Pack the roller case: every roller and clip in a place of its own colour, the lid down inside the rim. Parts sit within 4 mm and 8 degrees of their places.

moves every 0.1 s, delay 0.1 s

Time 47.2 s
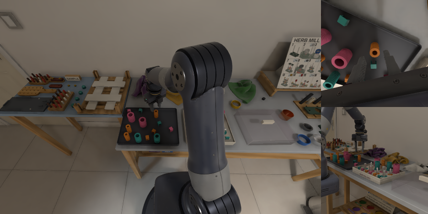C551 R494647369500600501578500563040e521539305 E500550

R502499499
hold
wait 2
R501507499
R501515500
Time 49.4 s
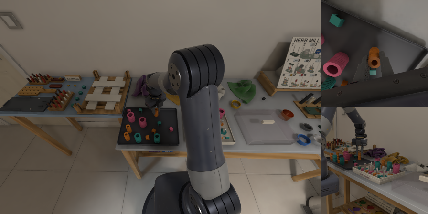C551 R495651369500600501578500563024e520540306 E500550

R518456496
R534467494
R546481492
R552491490
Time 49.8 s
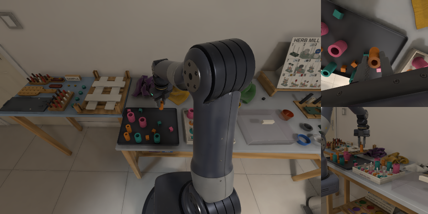C551 R507636367499600501578500563024e528534297 E500550

R556497489
R555500490
R555500490
R555500490
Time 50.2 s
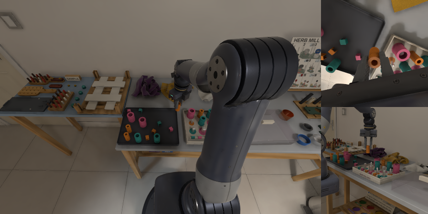C551 R531636363499600501578500563024e537531292 E500550

R555500490
R555500491
R556500490
R556500490
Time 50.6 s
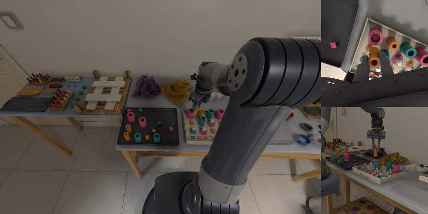C551 R555636359499600501578500563024e544530289 E500550

R554500490
R554501491
R552503491
R546505492
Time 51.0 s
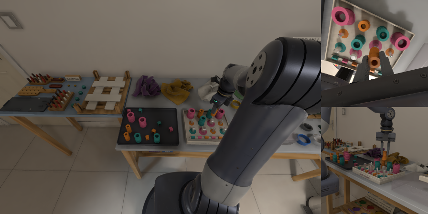C551 R578636355499600501578500563024e551530290 E500550

R534506494
R522506496
R510503498
hold
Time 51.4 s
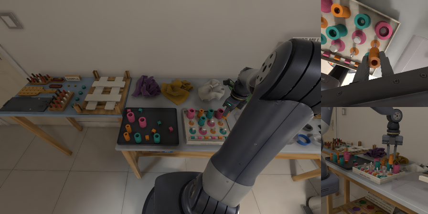C551 R588639353500600501578500563024e556532291 E500550

hold
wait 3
R499500500
hold
hold
